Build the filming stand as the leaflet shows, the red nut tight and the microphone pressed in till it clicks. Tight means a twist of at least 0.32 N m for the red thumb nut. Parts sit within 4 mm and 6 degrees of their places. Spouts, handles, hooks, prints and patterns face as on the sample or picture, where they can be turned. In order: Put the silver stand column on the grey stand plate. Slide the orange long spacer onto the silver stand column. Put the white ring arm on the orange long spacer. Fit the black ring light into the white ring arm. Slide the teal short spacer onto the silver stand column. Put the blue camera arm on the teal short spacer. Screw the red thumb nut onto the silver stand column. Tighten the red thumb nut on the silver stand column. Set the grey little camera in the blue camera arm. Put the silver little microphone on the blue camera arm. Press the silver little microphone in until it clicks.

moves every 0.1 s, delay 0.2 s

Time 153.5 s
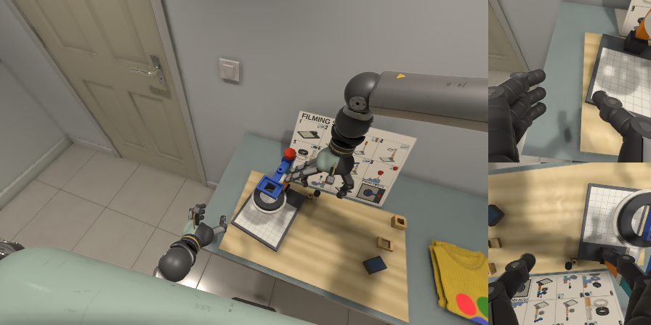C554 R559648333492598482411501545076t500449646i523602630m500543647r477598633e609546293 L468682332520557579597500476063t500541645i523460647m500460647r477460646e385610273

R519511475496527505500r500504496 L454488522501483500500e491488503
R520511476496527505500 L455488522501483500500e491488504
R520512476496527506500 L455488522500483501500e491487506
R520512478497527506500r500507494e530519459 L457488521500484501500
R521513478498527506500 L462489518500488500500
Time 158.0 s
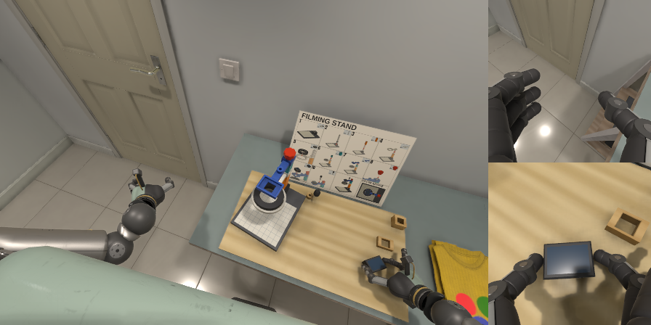C554 R609706298479571567596501529060t500459645i523602630m500537647r477602629e640584225 L424670354479558579597500525069t500544645i523457647m500457647r477457646e373593277

Rt500505500m500495500
Rt500503500i500499500m500495499
Rt500508499i500496503m500487497r500496504
Rt500513498i500494505m500480495r500494505
Ri500494505m500480495r500494505
Rt500515497i500494505m500479495r500494505
Ri500494505r500494505
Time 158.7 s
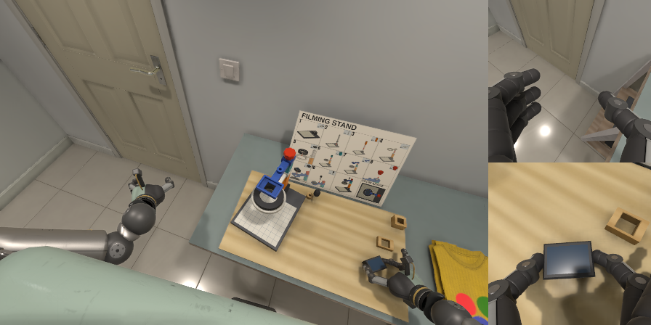C554 R609706298479571567596501529053t500462645i523598633m500533646r477598633e639584225 L424670354479558579597500525069t500544645i523457647m500457647r477457646e373593277

Ri500493504r500493505
Ri500493504
R499498499i500493504
R499494499i500493504r500496503
R499488500i500493504r500495503
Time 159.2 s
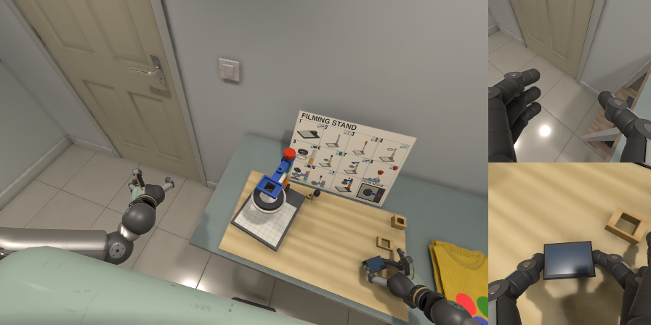C554 R609706298479571567596501529052t500463645i523588639m500533646r477590639e639584225 L424670354479558579597500525069t500544645i523457647m500457647r477457646e373593277

R496479502i500493504r500496502
R491471504500501500500i500494503r500499500
R482465508500504500500r500499501
R473464512500507501500r500496502
R468461515501510501500r500497501e503489500
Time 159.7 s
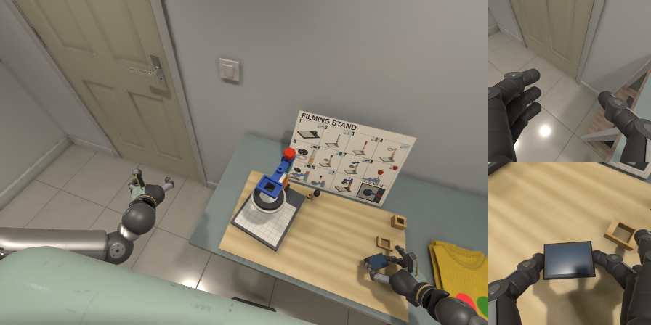C554 R606696299480572567596500528052t500463645i523579645m500533646r477585642e642576221 L423670354479557579597500525069t500544645i523457647m500457647r477457646e373593277

R466460516501511500500r500501499
R466460516501512500500r500499500
R466461515501512500500r500497501
R466461516501512500500
R464462517501512500500r500496502
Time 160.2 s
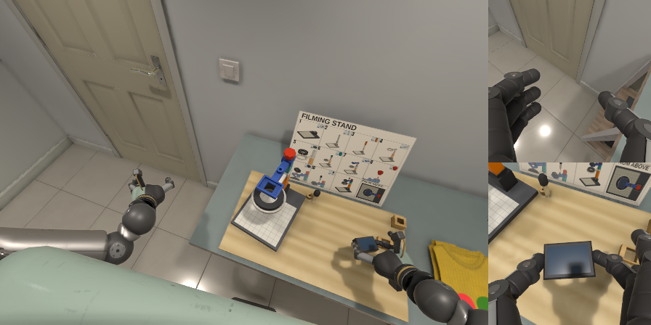C554 R589675308494571570600501508052t500463645i523578645m500533646r477583643e643574223 L424671354479558579597500525069t500544645i523457647m500457647r477457646e373593277

R462464518501513500500
R462467518501512500500e486525541
R467474515501510500500e484522545
R473481513500509500500e481513554
R474484511500508500500e476497571
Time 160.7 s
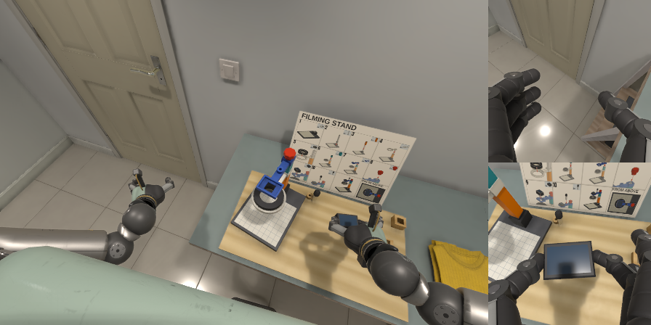C554 R570655317509570571599501486052t500463645i523578645m500533646r477578645e637585241 L424671354479558579597500525069t500544645i523457647m500457647r477457646e373593277

R469482515501508500500e466482586
R462480519501510499500
R456479522501512499500
R453482522500513499500
R452485521500513500500
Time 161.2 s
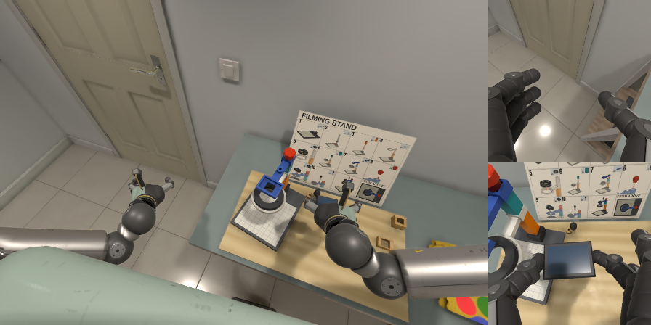C554 R553646326522570569595501469052t500463645i523578645m500533646r477578645e617581279 L424670354479558579597500525069t500544645i523457647m500457647r477457646e373593277

R453488521501513500500
R455490521501511500500
R458492520500508500500e454524509
R467499516500505500500e467525500
R479506510e476516499
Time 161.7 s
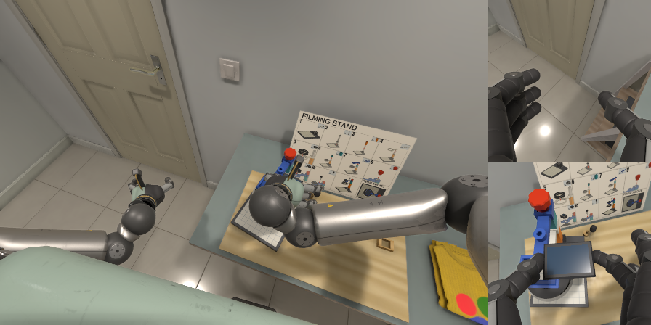C554 R527639338537569562586500449052t500463645i523578645m500533646r477578645e588591294 L424671353479558579597500525069t500544645i523457647m500457647r477457646e373593276

R489509505
R496510501
R500508499
hold
hold
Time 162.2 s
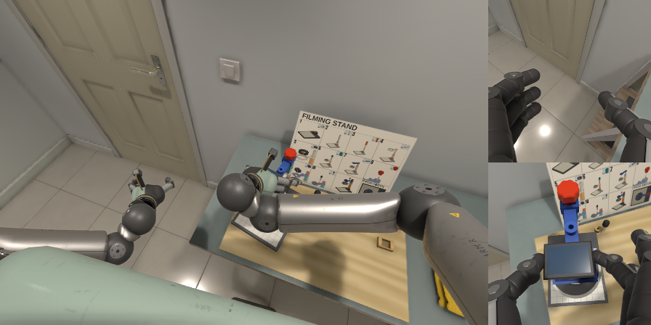C554 R518643342539569561584500446052t500463645i523578645m500533646r477578645e581596293 L424671353479558579597500525069t500544645i523457647m500457647r477457646e373593276

hold
hold
hold
R502499497
hold
hold
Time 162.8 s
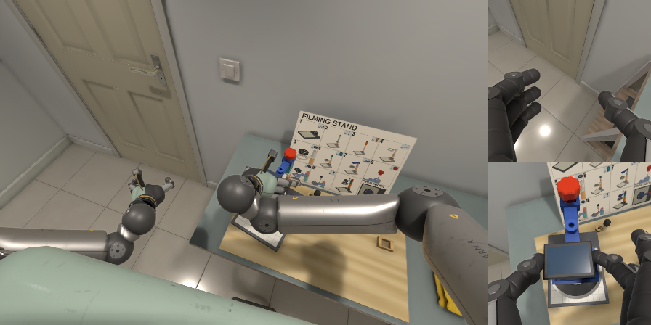C554 R518643342539569561584501446052t500463645i523578645m500533646r477578645e581596293 L424671353479558579597500525069t500544645i523457647m500457647r477457646e373593276

hold
R503501498501500500500
R505505496502500501500
R504508497
R502510498
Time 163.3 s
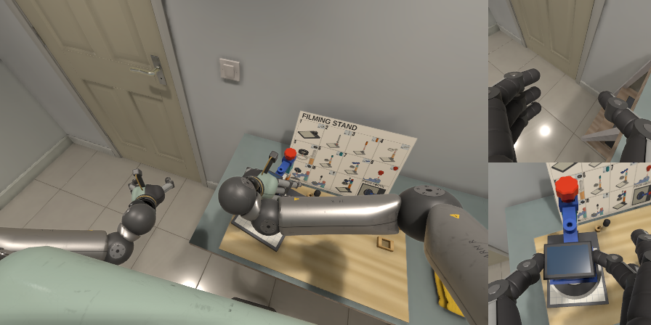C554 R519644342538568562584502446052t500463645i523578645m500533646r477578645e582596293 L424671353479558579597500525069t500544645i523457647m500457647r477457646e374593276

R501511499
R501510499
R501507499
R501505499
R501503499
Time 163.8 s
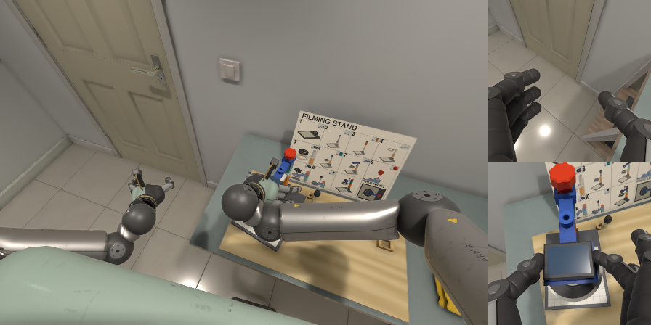C554 R520650342538568562584502446052t500463645i523578645m500533646r477578645e582599291 L424671353479558579597500525069t500544645i523457647m500457647r477457646e373593277

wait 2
R501500499t500510498m500484497
Rt500504500m500495500
Rt500499500m500501500
hold
Rt500499500
Rt500499500m500501500
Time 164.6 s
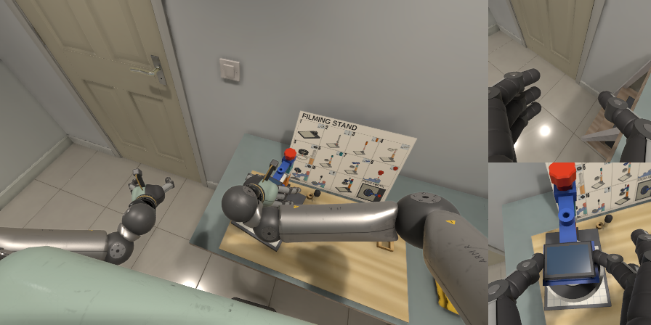C554 R519651342538568562584502446055t500462645i523578645m500535646r477578645e582599291 L424671354479558579597500525069t500544645i523457647m500457647r477457646e374593277

Rt500497500m500503500
Rt500493500i500508496m500508500r500508496
Rt500492500i500515491m500508500r500514492
Rt500496500i500519488m500505500r500515491
Ri500516490r500513491
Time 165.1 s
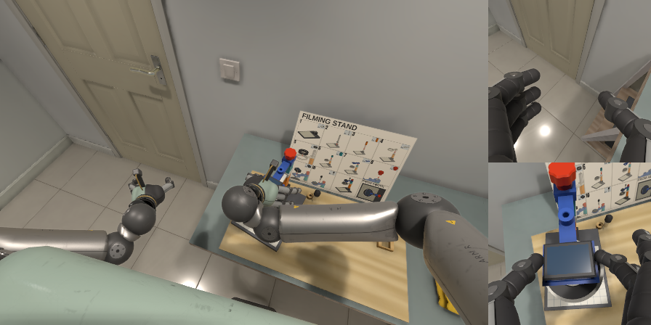C554 R520651342538568562584502446067t500456645i523584642m500541646r477584642e582599291 L424671353479558579597500525069t500544645i523457647m500457647r477457646e373593277

Ri500511492r500512491
R501498498i500506495r500509493
R500494497i500503497r500506495
R499489496i500502498r500503497
R501483495501499500500
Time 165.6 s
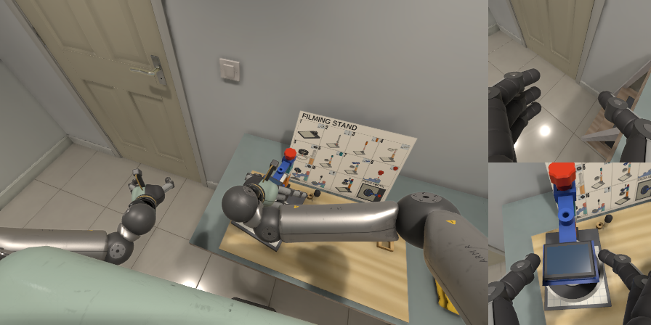C554 R520650341538568562584502446070t500455645i523601630m500542646r477601631e582599291 L424671353479558579597500525069t500544645i523457647m500457647r477457646e373593277

R507480496t500502500i500501499m500498500
R520485499501497500500t500505500m500495500
R532493503501494499500t500508500m500491500r500501500
R545499506501490499500t500511500m500489500
R551501507502487499500t500502500m500498500
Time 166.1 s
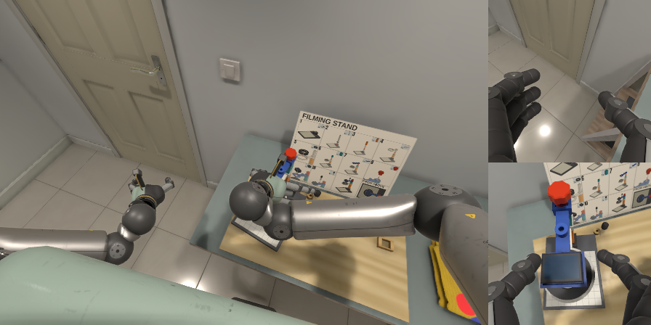C554 R527643341535567565587502451062t500458645i523602629m500538646r477603629e592594291 L424671353480558579597500525069t500544645i523457647m500457647r477457646e374593276

R548504506503488499500t500506500i500499502m500491499r500497503
R540506505503489499500t500502500i500501500m500498500r500499500
R534508504502490498500t500505500m500497500
R530510503502491498500t500503500i500499500m500497500r500501499
R529514503502491499500t500508499i500497503m500488498r500500499
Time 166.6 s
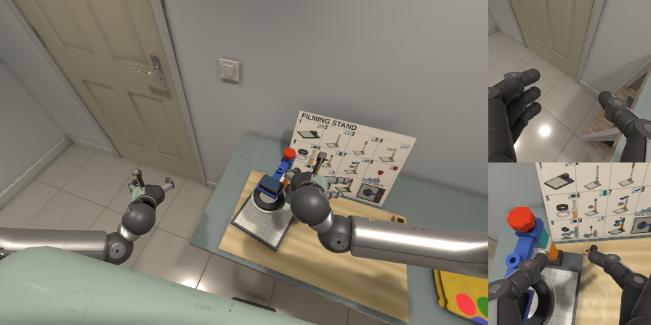C554 R549646346521564573596502471047t500465645i523603629m500530646r477600632e615600267 L424670354479558579597500525069t500544645i523457647m500457647r477457646e373593277

R529516503502491499500t500502500i500500499m500500501r500503497e505529433
R530520502503491499500i500504497m500503501r500504496e508510450
R531530504503488499500r500504496e513498462
R530542504503485500500i500503497e515491474
R524549502503484501500i500501499e511491484
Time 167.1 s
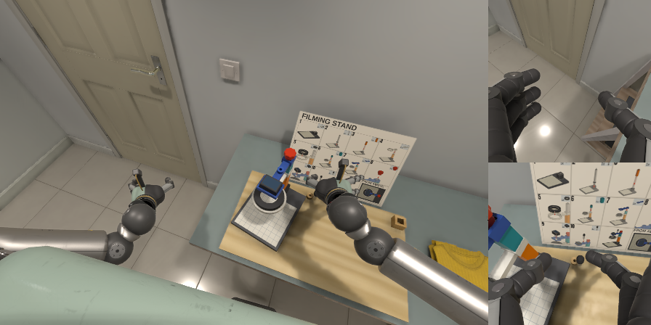C554 R565657349508561579599500489042t500469645i523602630m500529647r477598633e620612236 L424671354479558579597500525069t500544645i523457647m500457647r477457646e373593277

R517552501503485500500r500506494e504497493
R511553500503486500500e497503500
R505547500502489500500e492508505
R502538503501493500500r500504496
R500527507
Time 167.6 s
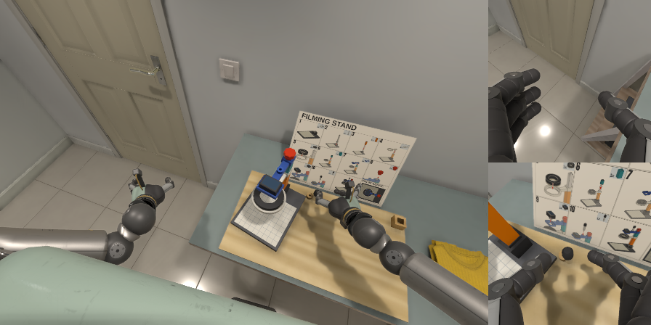C554 R573684351487557581599500516043t500469645i523603629m500529647r477599632e621611233 L424671354479558579597500525069t500544645i523457647m500457647r477457646e373593277

R499518507500499500500
R499510505
R499504502
Rr500504496
hold
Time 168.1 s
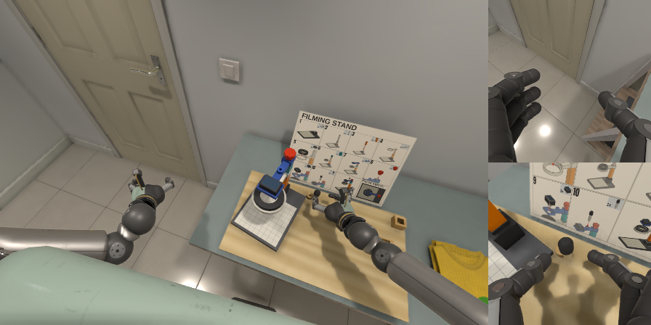C554 R573694354485557581598500519043t500469645i523603629m500529647r477598633e617615236 L424671354479558579597500525069t500544645i523457647m500457647r477457646e373593277

hold
hold
R500499500r500504496
hold
R500499500
hold
Rr500504496
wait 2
R499502501
R497505503500500501500t500501500m500499500r500505496
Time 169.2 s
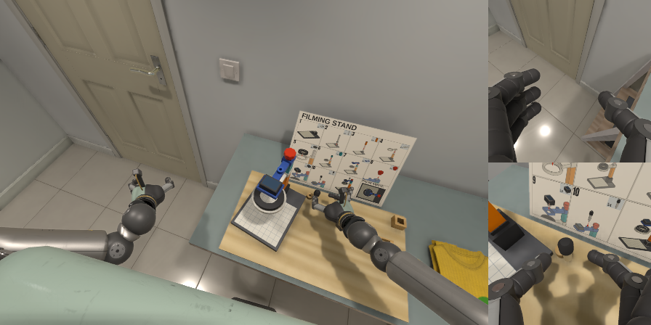C554 R573694354485557581598500519043t500469645i523603629m500529647r477598634e616615236 L424671354479558579597500525069t500544645i523457647m500457647r477457646e373593277

R496510507t500504500m500495500 L500499499
R496515511t500505500
R495517511t500505500m500495500
R497516509500501501500t500505500m500496500
R499513507t500505500m500495500
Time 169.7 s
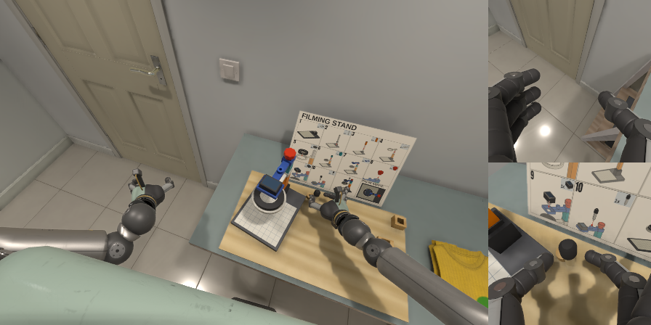C554 R570700359484556581598501519035t500473645i523603629m500525647r477601630e610619241 L424671354479558579597500525069t500544645i523457647m500457647r477457646e373593277

R500509505500500500500t500505500
R500505502t500503499i500499501m500494498
Rt500500501i500499500m500499500
Rt500501500m500498500
Rt500506499i500497502m500492498r500499501
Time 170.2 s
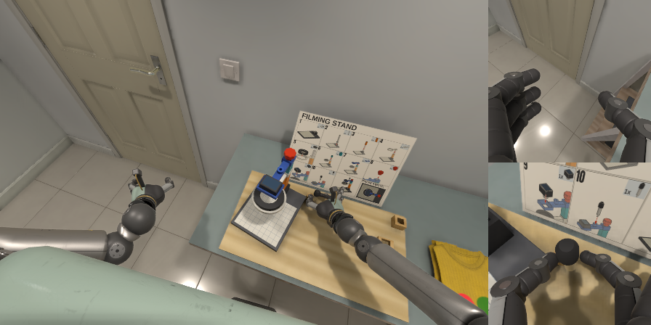C554 R570705362484556581598502518023t500478645i523602630m500519646r477602630e606621244 L424671354479558579597500525069t500544645i523457647m500457647r477457646e373593277

Rt500502500i500501499m500499500r500501499
Rt500504500m500497500
Rt500504500i500502499m500498501
Rt500504500
Rt500504500m500496500
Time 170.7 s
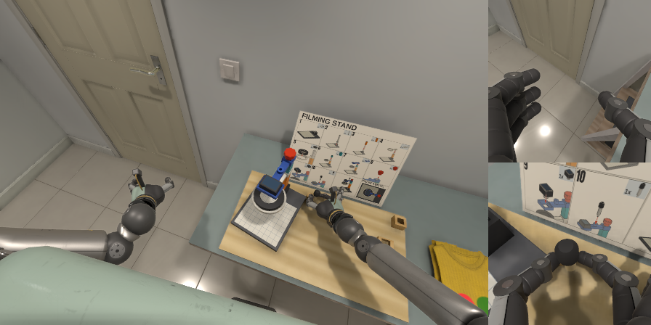C554 R570705362484557581598502518016t500482645i523602629m500515646r477601631e606621244 L424671354479558579597500525069t500544645i523457647m500457647r477457646e373593277

Rt500501500m500497499
Rt500507497i500497503m500488495r500499500
Rt500512495i500494505m500480491r500496503
Rt500515493i500494505m500478489r500494505
Ri500494505m500478489r500494504
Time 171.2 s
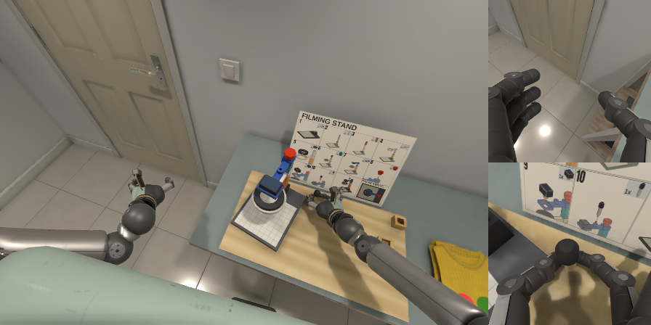C554 R570705362484557581598501518011t500484644i523601631m500513646r477597634e606621244 L424671354479558579597500525069t500544645i523457647m500457647r477457646e373593277

Rt500515494i500494505r500496503
Rt500514494i500494505r500497502
Ri500494504
hold
Ri500497502r500501499
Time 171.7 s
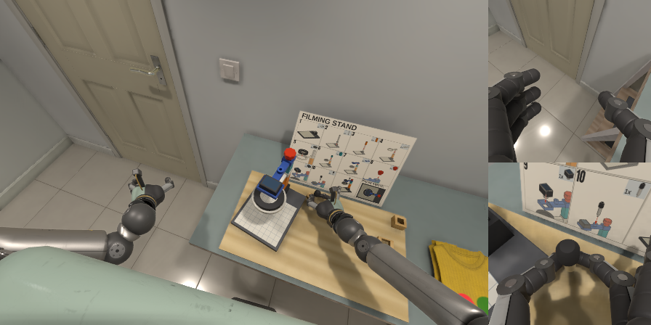C554 R570705362484557581598501518010t500485644i523591638m500512646r477588640e606621244 L424671354479558579597500525069t500544645i523457647m500457647r477457646e373593277

R500496499i500495503r500501499e503497503
R500491499
R499482499
R498475498
R493466498i500498501
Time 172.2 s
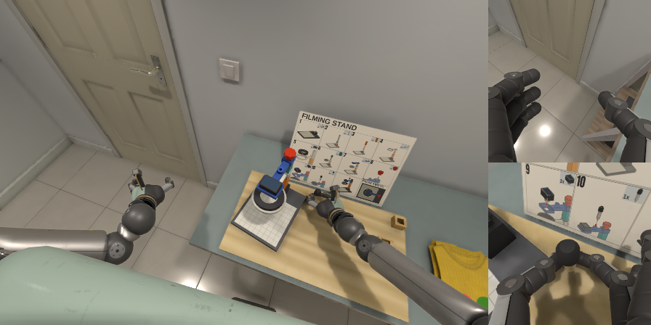C554 R569701362484557581598501518010t500485644i523585642m500512646r477584643e609619244 L424671354479558579597500525069t500544645i523457647m500457647r477457646e373593277

R487459498e516489496
R483454498501499499500e516488498
R482451498501498499500i500498501e514488498
R481451497501498499500e511489499
R481451497e509490501
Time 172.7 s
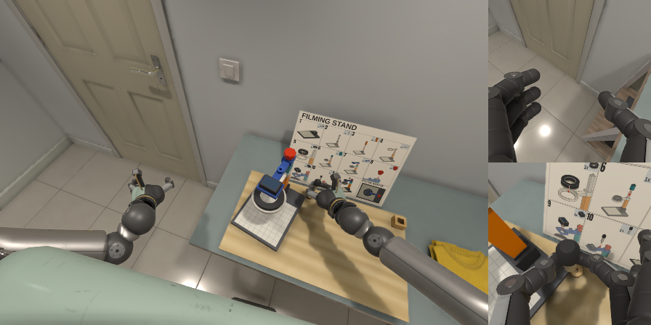C554 R562679361484556581598500520010t500485644i523583643m500512646r477584643e617613241 L424670354479558579597500525069t500544645i523457647m500457647r477457646e373593277

R479452497501499500500e507493504
R477453496501498500500i500498501m500478489e504494506
R474455496e501496508
R472456496501499499500e497498512
R468461495501499499500e493502515
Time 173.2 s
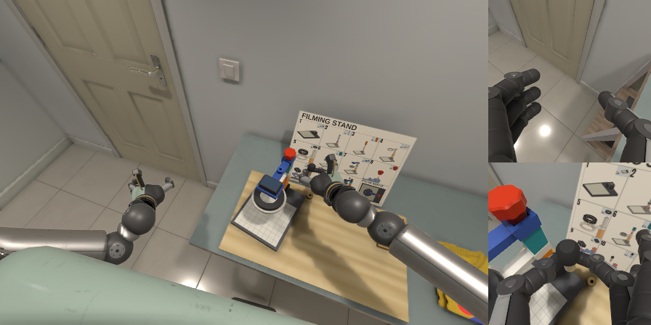C554 R551653359482555582598499522010t500485644i523581644m500512646r477584643e620610243 L424671354479558579597500525069t500544645i523457647m500457647r477457646e373593277

R465463495501499499500e489505517
R465471494501499500500e485507517
R467479495501499500500e484507516
R473491495e486507514
R481501496e490505509
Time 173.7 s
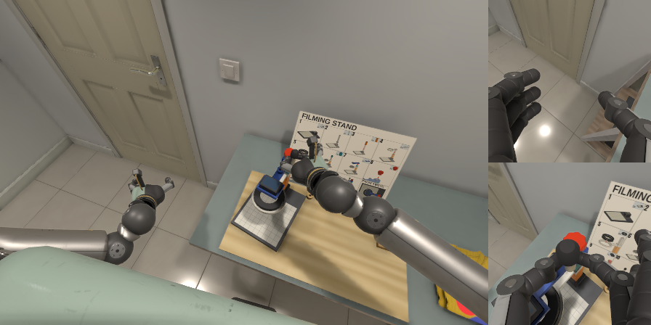C554 R532636356482554582597497523010t500485644i523581644m500512646r477584643e614612251 L424671354479558579597500525069t500544645i523457647m500457647r477457646e373593277

R490508497
R497510498
R501507498
hold
hold
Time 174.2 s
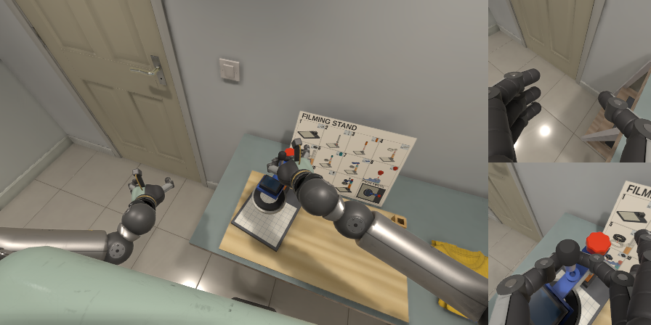C554 R527638355482554582597497524010t500485644i523581644m500512646r477584643e611614254 L424671354479558579597500525069t500544645i523457647m500457647r477457646e373593277

hold
R502502498
R503504497500500499500
R502506497
R502507498
R501507498
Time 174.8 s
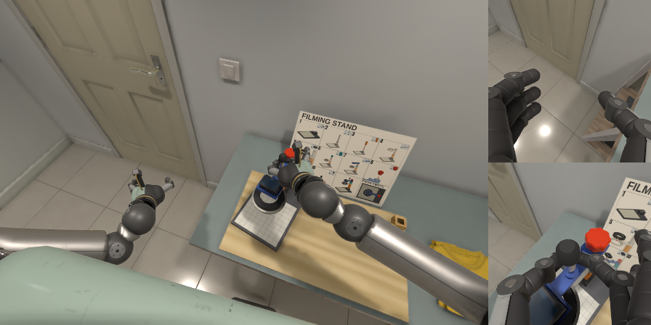C554 R528640355482554582597496524010t500485644i523581644m500512646r477584643e611614253 L424671354479558579597500525069t500544645i523457647m500457647r477457646e373593277

R500506499
R500503499
hold
hold
hold
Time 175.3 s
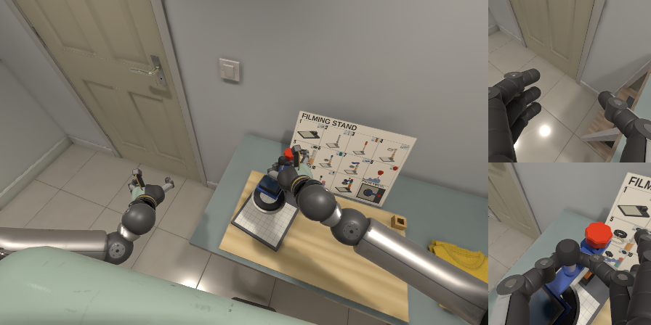C554 R527643355482554582597496524010t500485644i523581644m500512646r477584643e611614253 L424671354479558579597500525069t500544645i523457647m500457647r477457646e373593277

hold
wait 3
Rt500507497m500488495r500502499
Rt500499500m500499500r500501500
Rm500501500
hold
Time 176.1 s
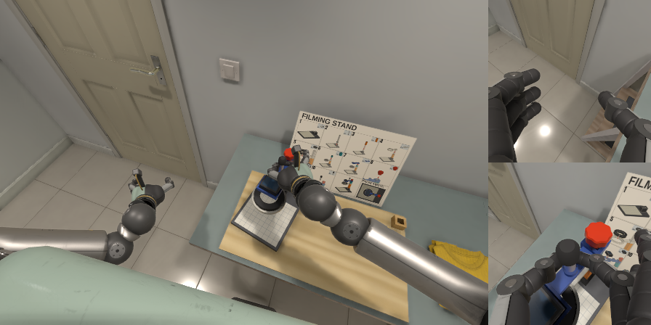C554 R528643355482554582597496524010t500484644i523581644m500513646r477584643e611614253 L424671354479558579597500525069t500544645i523457647m500457647r477457646e373593277

Rt500499500m500501500r500499500
Ri500501499m500501500r500501500
Rt500494500i500505497m500506500r500503498
Rt500491500i500513492m500508500r500511493
Rt500494500i500514492r500514490
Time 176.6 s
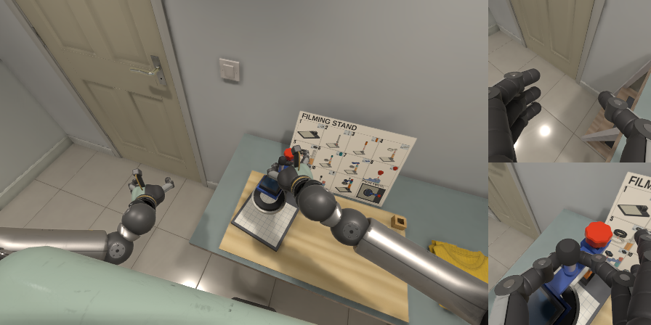C554 R528643355482554582597496524017t500482644i523582643m500516646r477585642e611614252 L424671354479558579597500525069t500544645i523457647m500457647r477457646e373593277

Ri500513491r500513490
Ri500510492m500501500r500509493
Ri500507494r500507494
Ri500505496r500504497
Rr500502498
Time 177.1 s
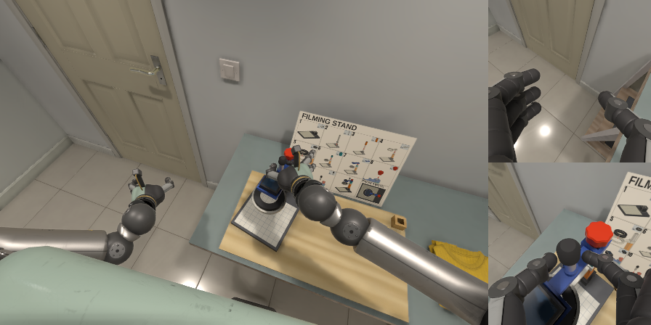C554 R528643355482554582597496524029t500476644i523600632m500522646r477600632e611614253 L424671354479558579597500525069t500544645i523457647m500457647r477457646e373593277

Ri500501499r500501499
Rr500502498
Rr500503497
R501499498i500503497
R501497498r500503497
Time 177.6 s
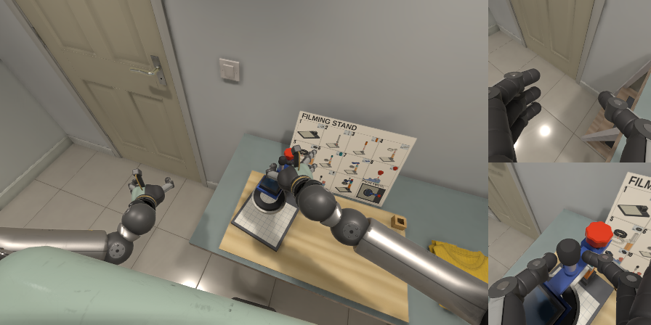C554 R527643355482554582597496524029t500476644i523600632m500522646r477600631e611614252 L424671354479558579597500525069t500544645i523457647m500457647r477457646e373593277

R501493499i500504496
R500485499e502497504
R500475499e501497505
R497472498i500504496e497500505
R489478494i500504496e492503506
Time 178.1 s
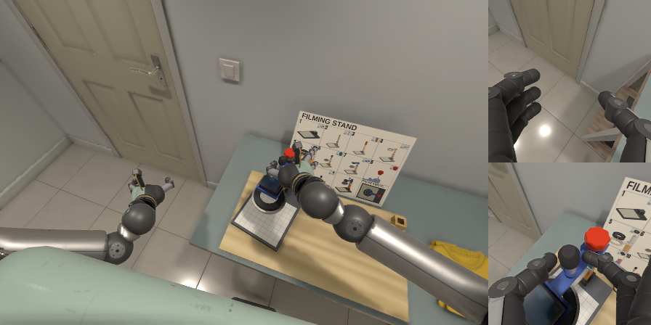C554 R528637355482554582597496524029t500476644i523600632m500522646r477600631e612613254 L424671354479558579597500525069t500544645i523457647m500457647r477457646e373593277

R485488493e492502508
R487499494e495500508
R492506496e499498506
R498508498e501498503
R502510499t500500501e502499500
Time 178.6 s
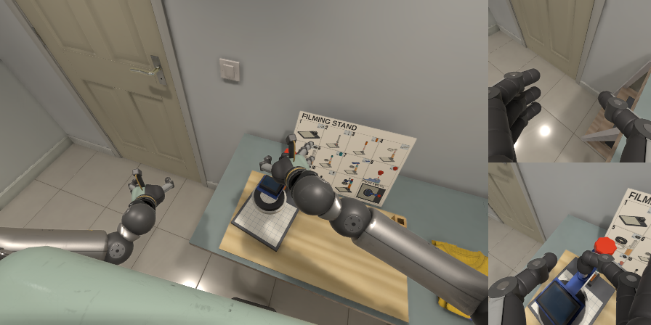C554 R522632353482554582597496524029t500476644i523600632m500522646r477600631e609613257 L424671354479558579597500525069t500544645i523457647m500457647r477457646e373593277

R502513498m500501501e501500499
R502517498e500501498
R503520499498500500500m500505503e500502497
R503523499m500507504e500503496
R503525498
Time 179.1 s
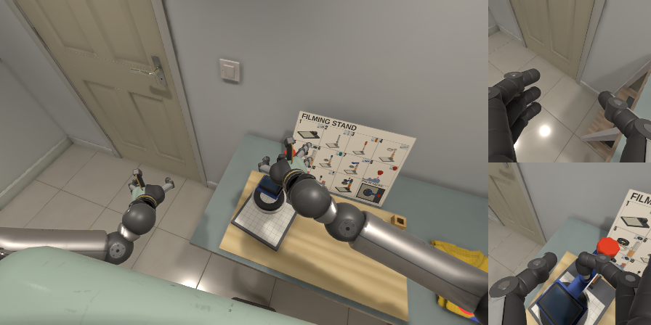C553 R522633354481552584597496524024t500476645i523600632m500518644r477600631e610612260 L424671354479557579597500525069t500544645i523457647m500457647r477457646e374593278

R503526497m500509505
Rm500510506
Rm500511506
R504526498m500512506
Rm500512506
